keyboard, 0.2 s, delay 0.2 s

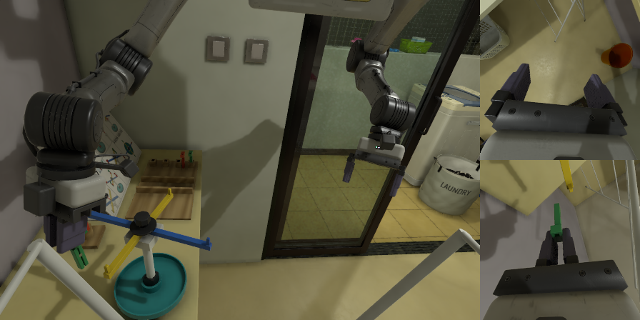R -234 333 284, -10 95 -30, 91 -3 -40, 12. L 339 371 524, -21 87 -45, -80 11 58, 94. Base. Camera 645, 4 53 85, 100 -8 0

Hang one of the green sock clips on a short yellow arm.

R> d13 f24 w5 q2 j1 x6
